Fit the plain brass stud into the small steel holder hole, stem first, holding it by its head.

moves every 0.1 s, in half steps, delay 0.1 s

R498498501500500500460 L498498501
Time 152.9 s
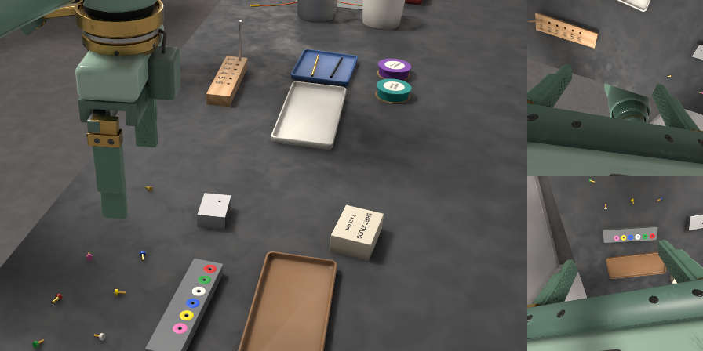C533 R470594391500600500508500600110e419553341 L482585507500600500491500400110e438549562

R497502510500496500460
R495508524500488500460
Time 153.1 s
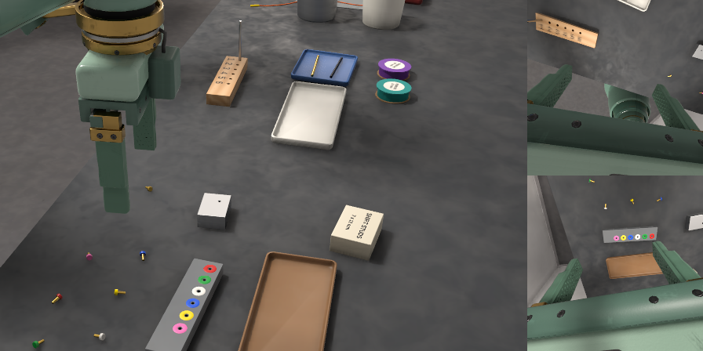C533 R470594391500600500507500600070e419553341 L482585507500600500491500400110e438549562

R494514542500478500474
R495520559500468500500
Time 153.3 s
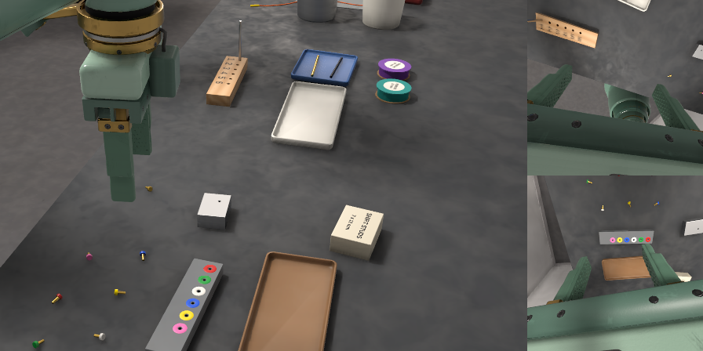C533 R470596396500600500499500600070e422554343 L482585507500600500491500400110e438549562

R492526576500458500500
R487534590502450499500
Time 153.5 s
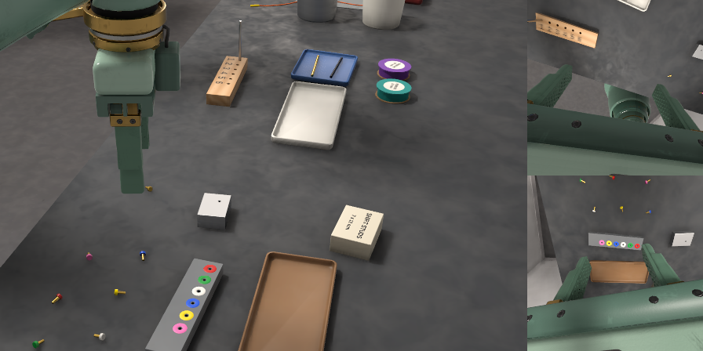C533 R469599404500600500483500599069e426556347 L482585507500600500491500400110e438549562

R488538597502442499500
R488540597502438499500e547542562
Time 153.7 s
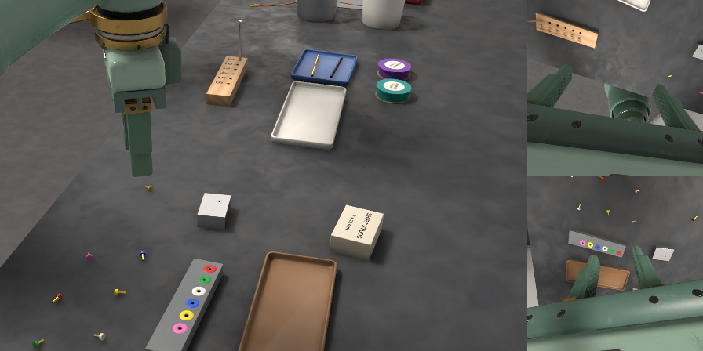C533 R468603415500600500462500592044e431559353 L482585507500600500491500400110e438549562

R489540596502434499500e544552565
R488544594502430499500
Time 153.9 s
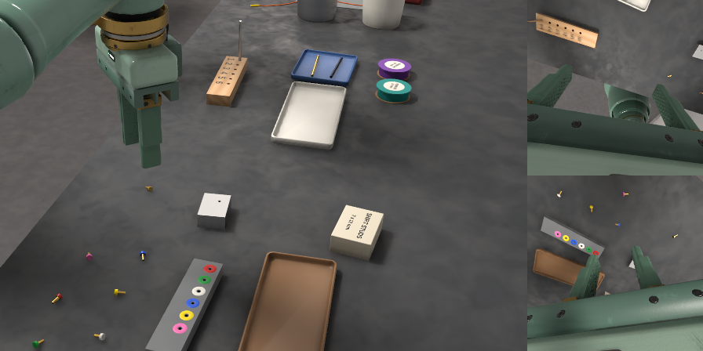C533 R467608425500600500440500580044e436565360 L482585507500600500491500400110e438549562

R489546591502428499500
R489548586502424499500
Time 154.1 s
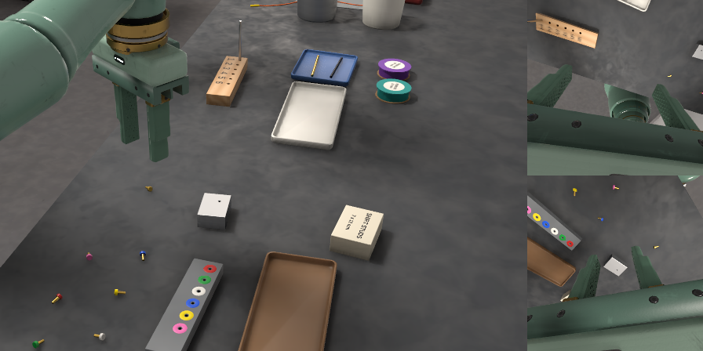C533 R466613436500600501420500560044e440570368 L482585507500600500491500400110e438549562

R491548577502420499500e517568570
R492548569502420499500e509572566 L499500498
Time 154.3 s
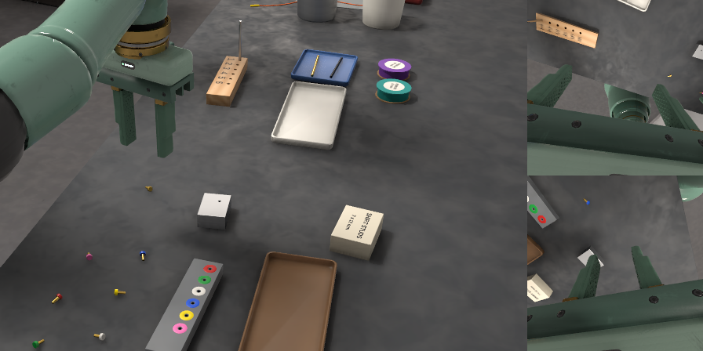C533 R465618445500600501406499533044e442578376 L482585507500600500491500400110e438549562

R493548558502422499500e501568557
R495548546502422499500e494566549
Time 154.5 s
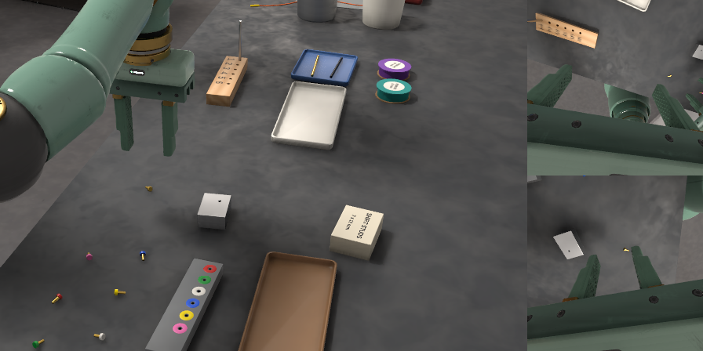C533 R465624451499600501400499503044e443585383 L482585507500600500491500400110e438549562

R495546534502424499500e490564540
R495542524500428497500e486560531
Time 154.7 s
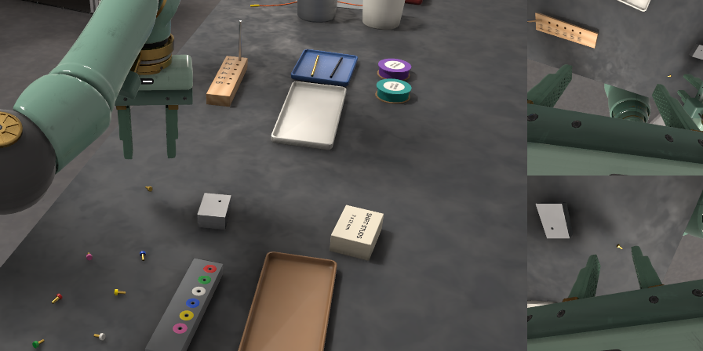C533 R464629456499600502404499474044e442592388 L482585507500600500491500400110e438549562

R498534514500438497500
R498528507500452500500
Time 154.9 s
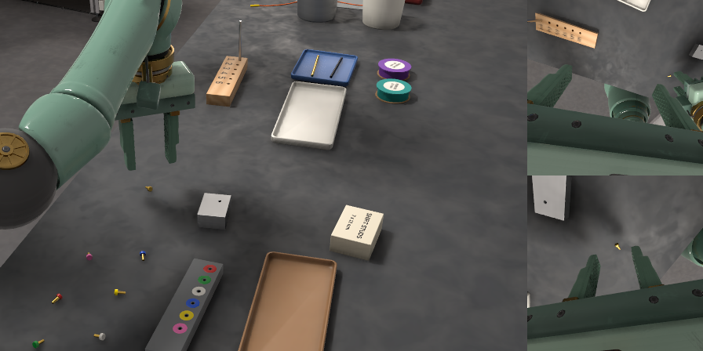C533 R464633457499600502413500451044e440597391 L482585507500600500491500400110e438549562

R498520501500466500500
R498510501500480500500
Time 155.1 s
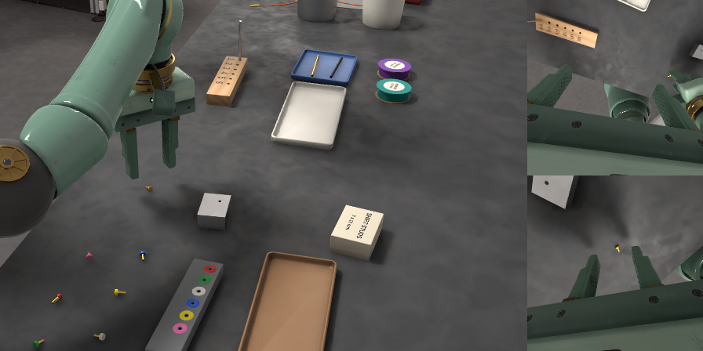C533 R464635458498600501421500439044e439600392 L482585507500600500491500400110e438549562

R498504501500490500500
hold
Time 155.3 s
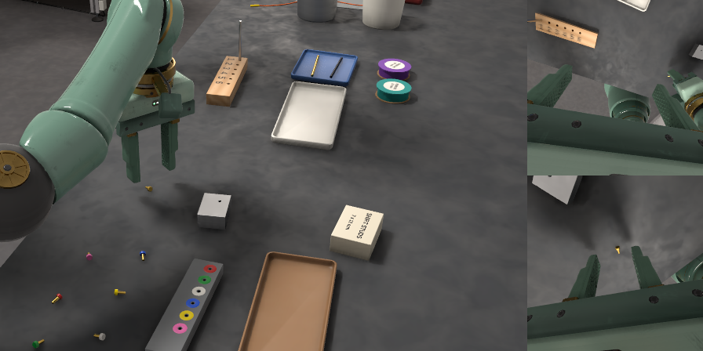C533 R464636458498600501423500436044e439601392 L482585507500600500491500400110e438549562

hold
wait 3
R499498498
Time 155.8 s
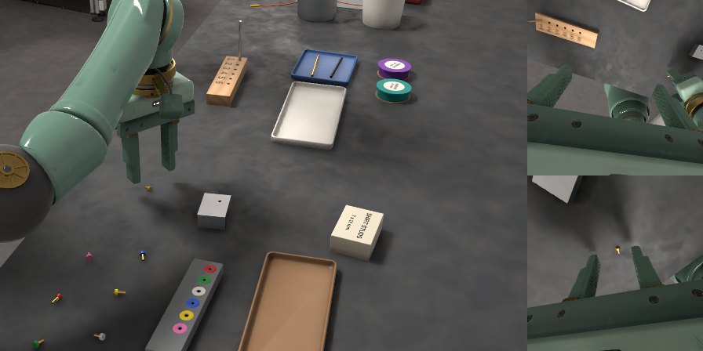C533 R464636458498600501423500436044e439601392 L482585507500600500491500400110e438549562

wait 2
R499500498500500500476
R501508494
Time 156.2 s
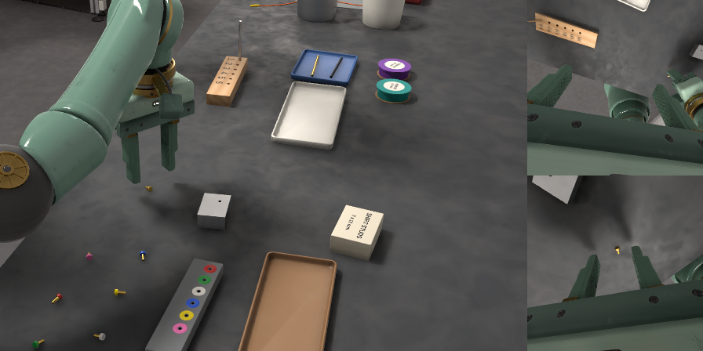C533 R464636458498600501423500436042e439601392 L482585507500600500491500400110e438549562

R502514489
R502518489500498500500
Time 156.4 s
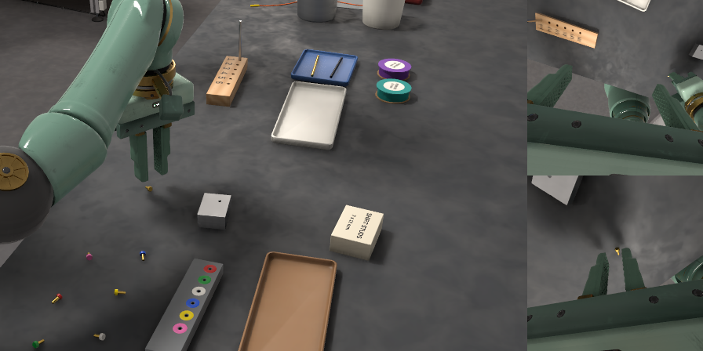C533 R464637457498600501423500436020e438602391 L482585507500600500491500400110e438549562

R500518493
R500516497
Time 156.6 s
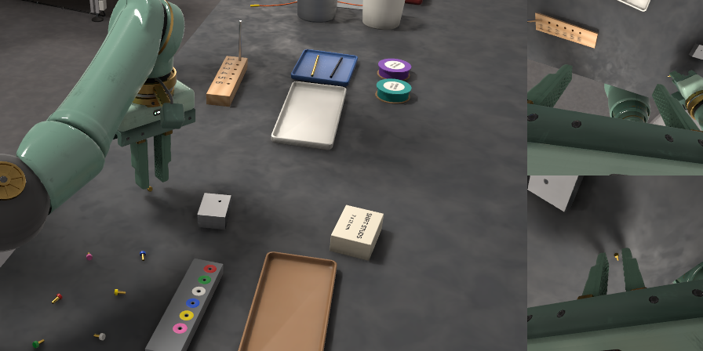C533 R464639456498600501424499435020e437604390 L482585507500600500491500400110e438549562

R500512500
R500508500e494514502
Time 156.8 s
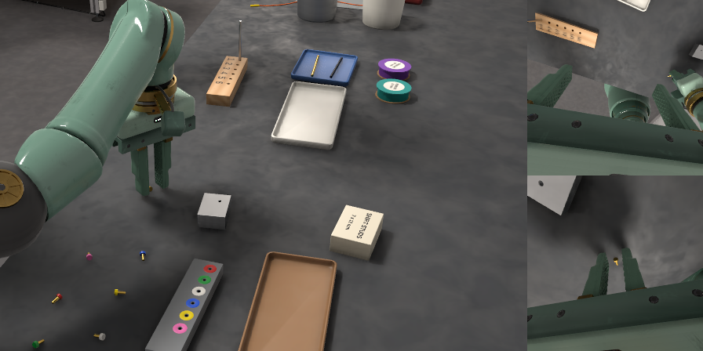C533 R464641456498600501424499435020e437605390 L482585507500600500491500400110e438549562

hold
hold
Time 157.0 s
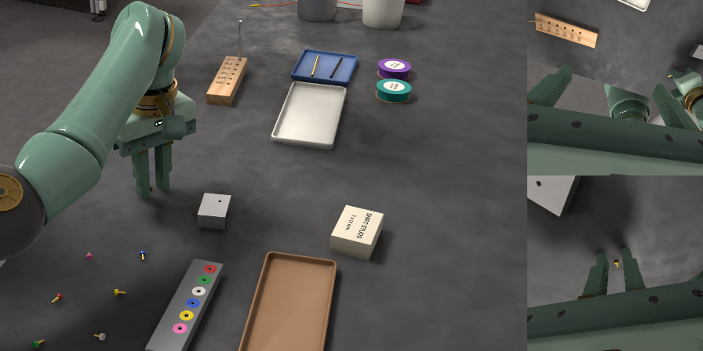C533 R464642456498600502424500435020e436607391 L482585507500600500491500400110e438549562

hold
hold
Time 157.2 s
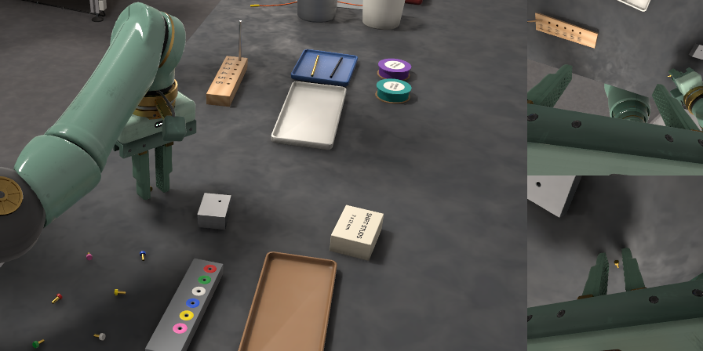C533 R465642456498600501424500435020e436607391 L482585507500600500491500400110e438549562

R499500498
R499500498500500500492
hold
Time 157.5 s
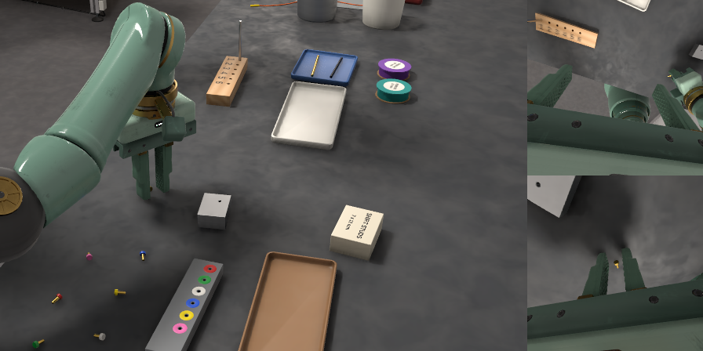C533 R465642455498600501424500435012e436607391 L482585507500600500491500400110e438549562

R498500501500500500495
hold
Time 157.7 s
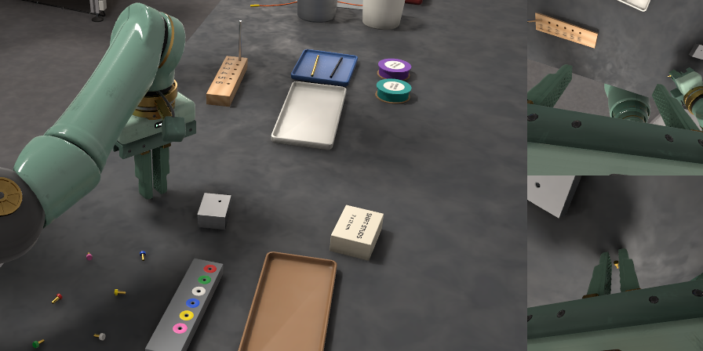C533 R464642455498600501424500435006e436607391 L482585507500600500491500400110e438549562

R500500500500500500497
hold
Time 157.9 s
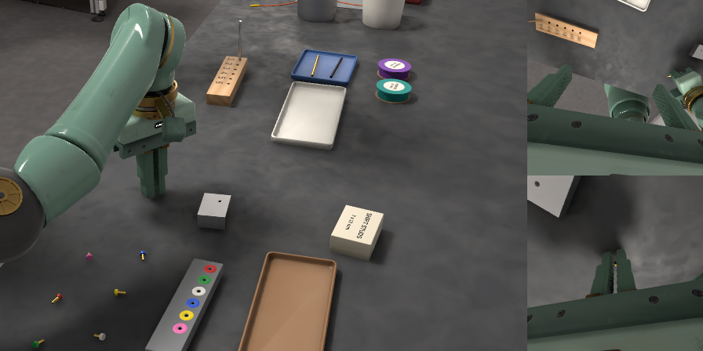C533 R465642456498600501424499435006e436607391 L482585507500600500491500400110e438549562

R499498498
R497492500
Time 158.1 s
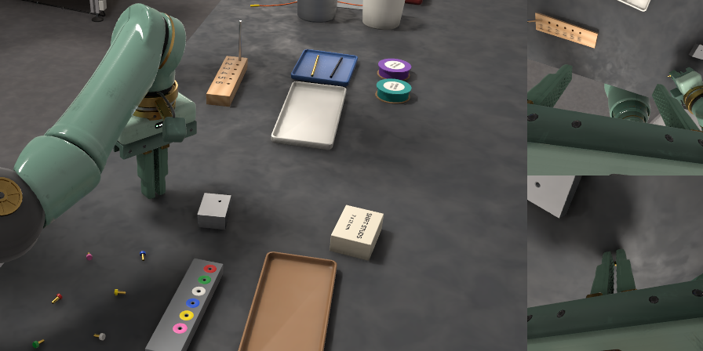C533 R465642455498600501424499435006e436607391 L482585507500600500491500400110e438549562

R498482501
R500472500
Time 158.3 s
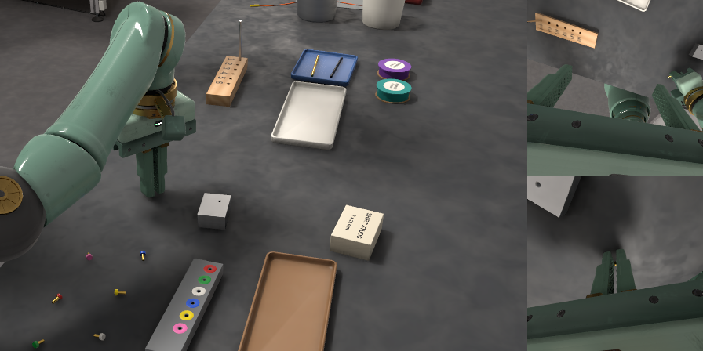C533 R464640456498600501424500435006e437605390 L482585507500600500491500400110e438549562

R500468500
R500472500
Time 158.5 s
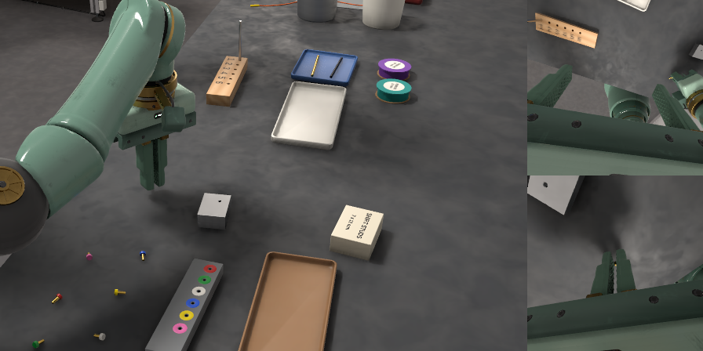C533 R465637455498600501424500435006e439602390 L482585507500600500491500400110e438549562

R498482501
R497490500
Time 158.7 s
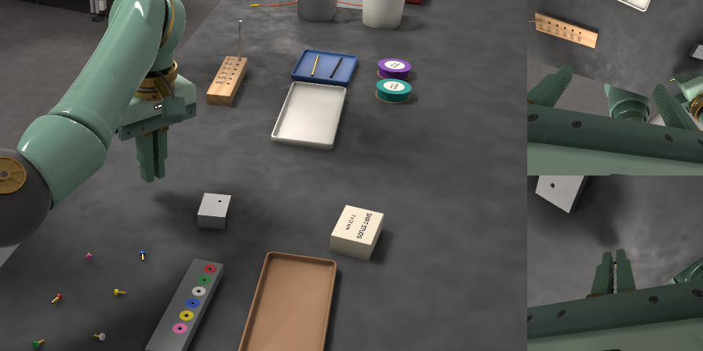C533 R465635456498600501424500435006e439600390 L482585507500600500491500400110e438549562

hold
hold
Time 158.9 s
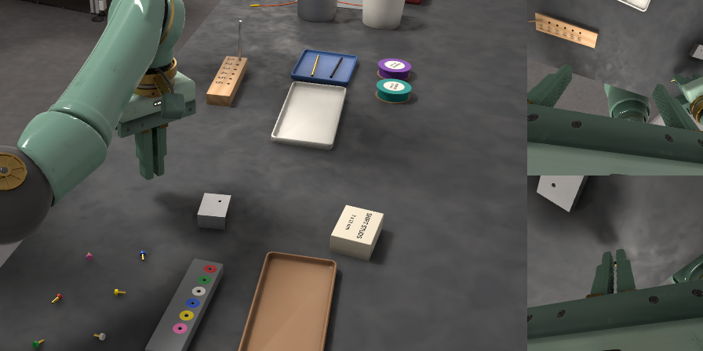C533 R464635455498600501424499435006e439600390 L482585507500600500491500400110e438549562

hold
R500496500495496494500
R502492499489492488500
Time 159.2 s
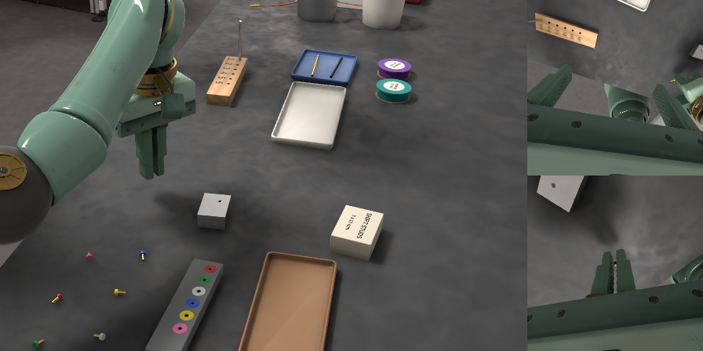C533 R464635455499600501424500435006e440599390 L482585507500600500491500400110e438549562

R504488499482490483500
R509486496479488478500e515456514
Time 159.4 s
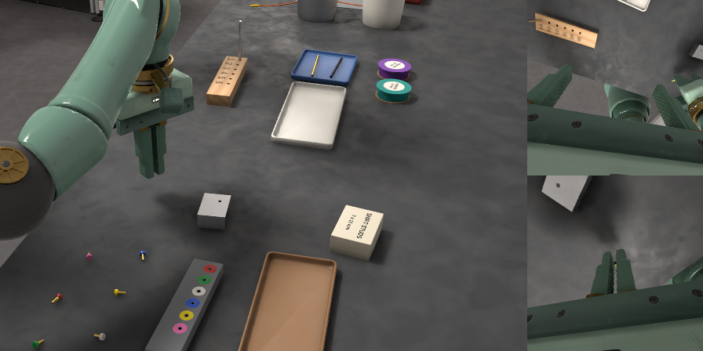C533 R465634455504600495427500432006e441597391 L482585507500600500491500400110e438549562

R515484494478486477500e516450511
R517482492478484477500e514448512
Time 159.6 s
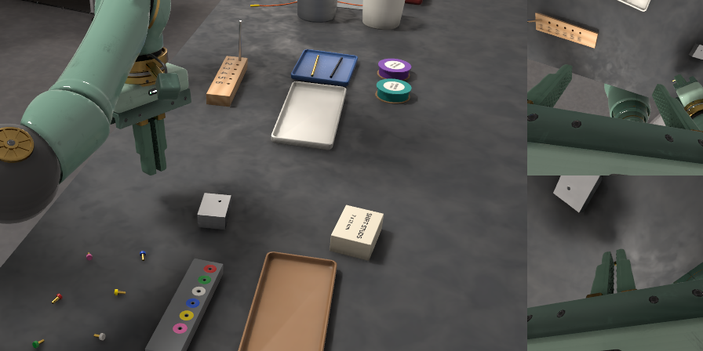C533 R466632455513598487430500429006e443591393 L482585507500600500491500400110e438549562

R523484490478484474500e510458513
R526486488480486473500
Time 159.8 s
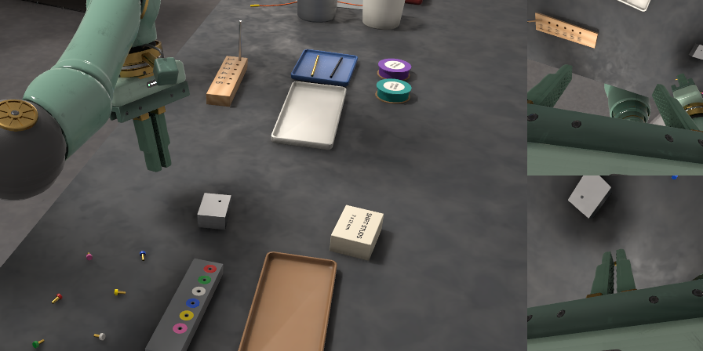C533 R469630454523595480435500424006e444586394 L482585507500600500491500400110e438549562

R526486488480486473500e504470509
R529488488481484472500e505472506
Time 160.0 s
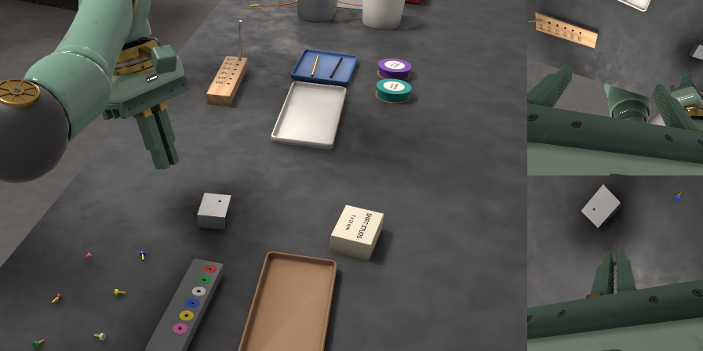C533 R472629452534590474439500421006e444583395 L482585507500600500491500400110e438549562

R530490487481484472500e502488503
R530492487481486472500
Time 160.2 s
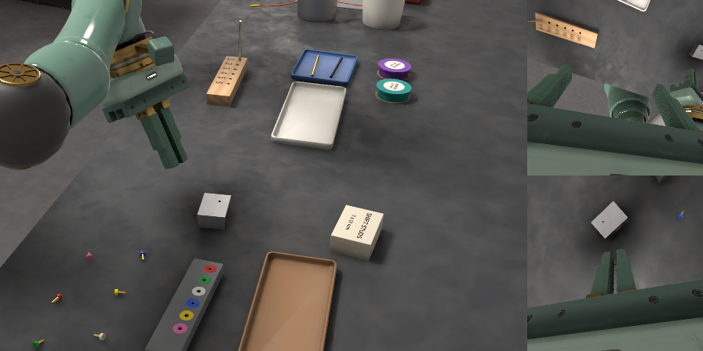C533 R475628451545584470444500417006e445582395 L482585507500600500491500400110e438549562

R530492487483486470500e501490502
R528496487484486469500e502490496
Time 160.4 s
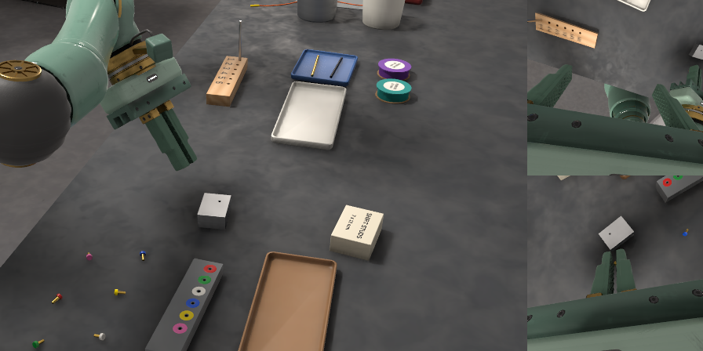C533 R479627449556576466448500414006e445581395 L482585507500600500491500400110e438549562

R528498487484484469500e500504493
R526500488484484469500
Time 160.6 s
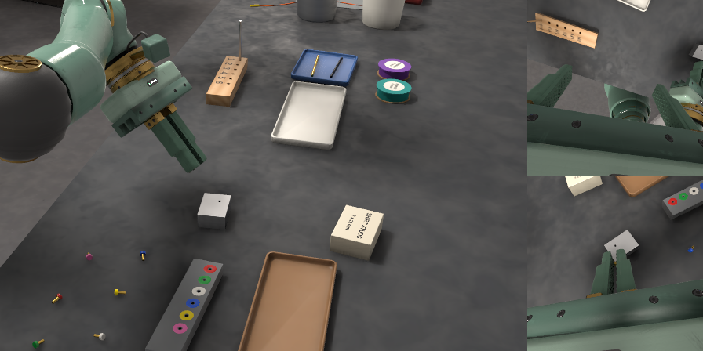C533 R482627448566567465453500412006e445581395 L482585507500600500491500400110e438549562

R523502490486486468500
R520504490489486468500
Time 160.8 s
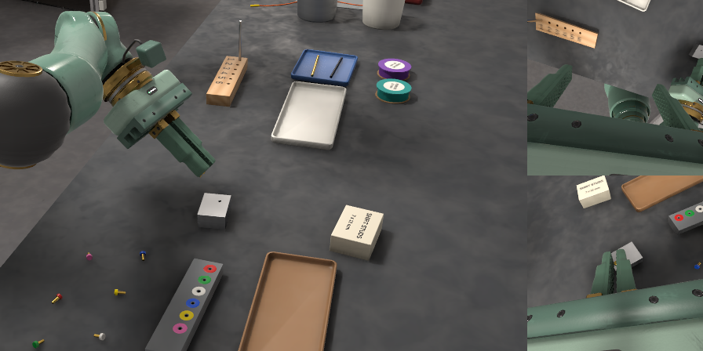C533 R485627447575556466459500409006e444583394 L482585507500600500491500400110e438549562

R517506492489484468500
R511508494489484468500
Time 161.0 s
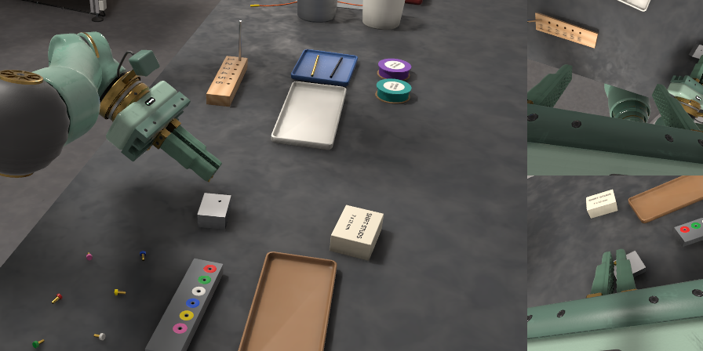C533 R487628446583545468464501407006e444584393 L482585507500600500491500400110e438549562

R506506495491486472500
R503504498493490478500e496520495
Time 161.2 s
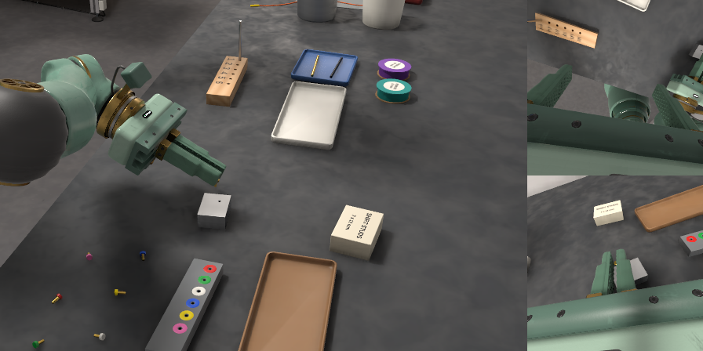C533 R488629445590533471470500405006e444586392 L482585507500600500491500400110e438549562

R500504500496494485500
R500502500498496491500
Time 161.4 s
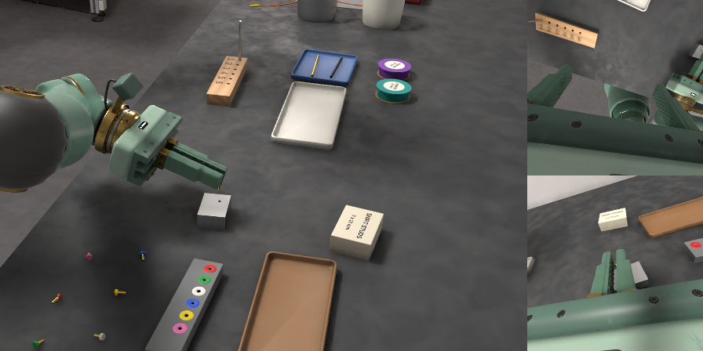C533 R489629445593526474473500404006e443588392 L482585507500600500491500400110e438549562

R498500501499498496500
R497500500
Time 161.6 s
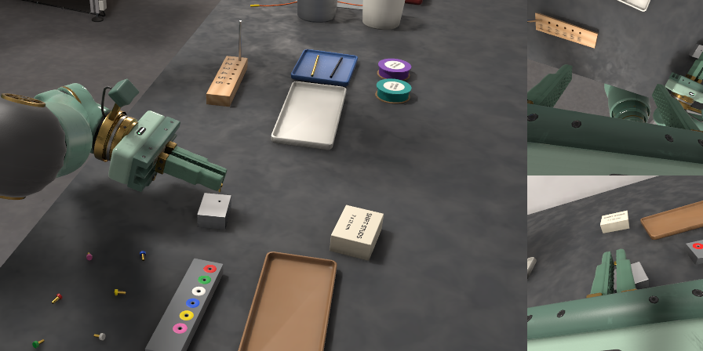C533 R489629445594523475474501403006e443588392 L482585507500600500491500400110e438549562

R499500498
hold
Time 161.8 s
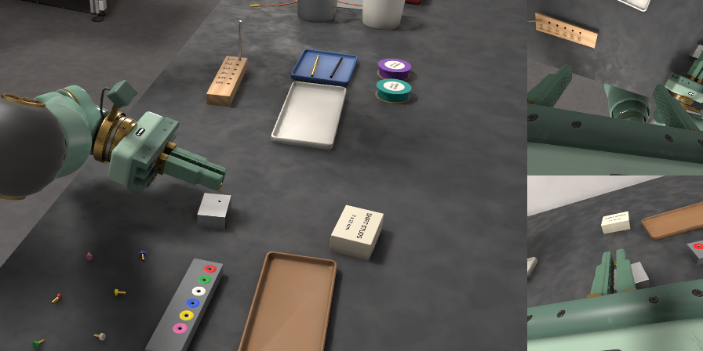C533 R489630445594523475474501403006e443588392 L482585507500600500491500400110e438549562

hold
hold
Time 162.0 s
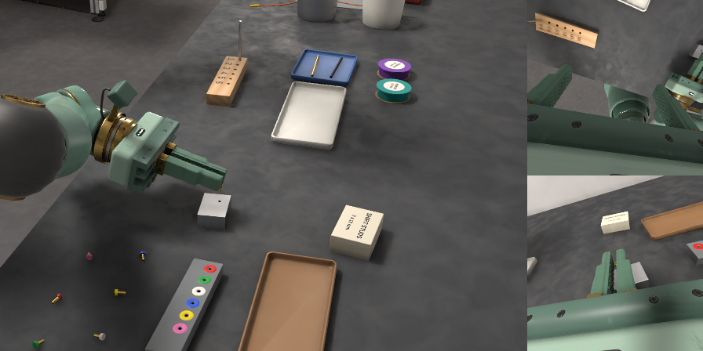C533 R489630445594523475474501403006e443588392 L482585507500600500491500400110e438549562

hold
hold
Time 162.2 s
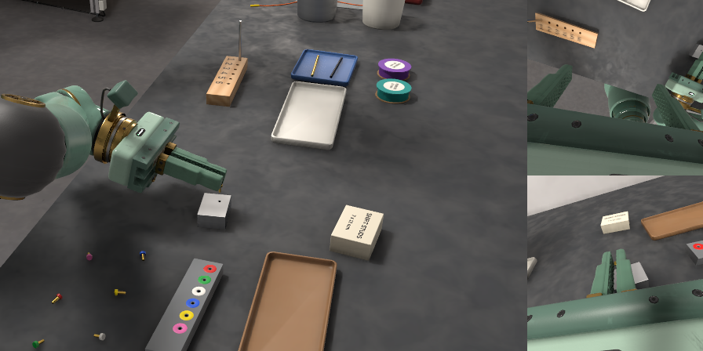C533 R489630445594523475474501403006e443588392 L482585507500600500491500400110e438549562

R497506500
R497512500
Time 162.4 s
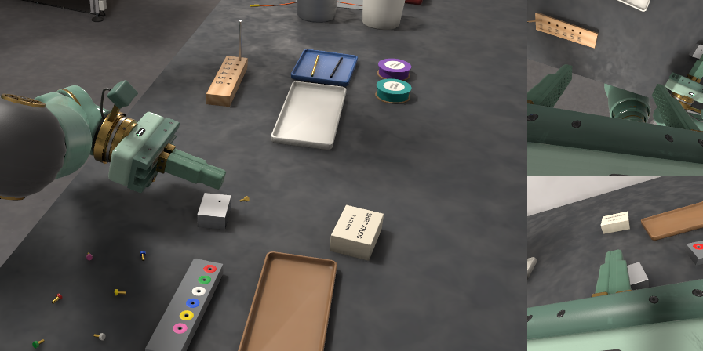C533 R489630445594523475474501403000e443589392 L482585507500600500491500400110e438549562

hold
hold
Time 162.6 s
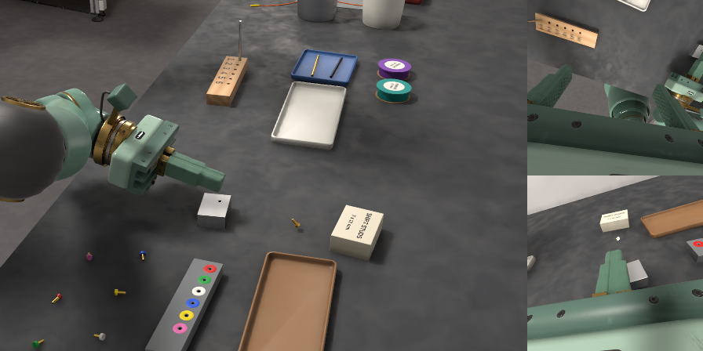C533 R489631445594523475474501403000e443589392 L482585507500600500491500400110e438549562

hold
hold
